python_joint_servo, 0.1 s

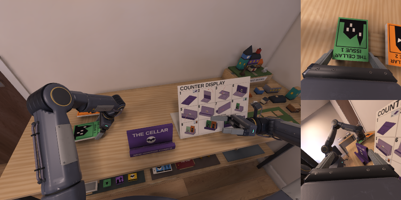R joints 55 41 25 88 40 97 78, 426 -271 992, 0 100 0, 88 1 -48, 110. L joints 9 53 12 87 112 -79 -32, 492 331 807, -18 59 -79, 96 29 0, 110. Torso joints 464. Base. Camera 55 4 1481, 71 4 -70, 6 -100 0
right.servo_j([0.954, 0.713, 0.444, 1.538, 0.704, 1.688, 1.365])
right.gripper.move(0.110)
left.servo_j([0.162, 0.924, 0.215, 1.519, 1.958, -1.375, -0.564])
left.gripper.move(0.110)
torso.move(0.464)
base.move(0.000, 0.000, 0.000)

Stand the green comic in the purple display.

left.servo_j([0.162, 0.925, 0.214, 1.519, 1.958, -1.375, -0.563])
left.gripper.move(0.103)
